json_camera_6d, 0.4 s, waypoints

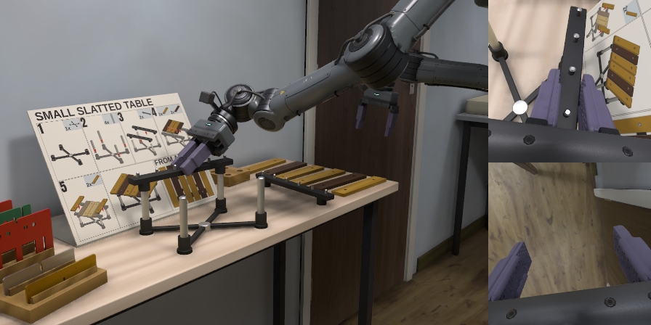R 404 -105 1702, -16 96 23, -71 -27 65, 94. L -132 9 1178, -60 70 -39, -67 -18 72, 24. Base. Camera 415, 0 -97 -24
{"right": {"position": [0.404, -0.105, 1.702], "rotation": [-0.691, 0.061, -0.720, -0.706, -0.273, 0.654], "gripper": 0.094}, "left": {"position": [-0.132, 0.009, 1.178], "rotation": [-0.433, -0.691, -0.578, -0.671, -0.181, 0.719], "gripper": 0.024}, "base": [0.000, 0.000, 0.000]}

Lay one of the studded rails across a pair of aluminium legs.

{"right": {"position": [0.404, -0.105, 1.702], "rotation": [-0.691, 0.062, -0.720, -0.706, -0.273, 0.654], "gripper": 0.094}, "left": {"position": [-0.131, 0.009, 1.178], "rotation": [-0.431, -0.691, -0.580, -0.671, -0.185, 0.718], "gripper": 0.041}, "base": [0.000, 0.000, 0.000]}
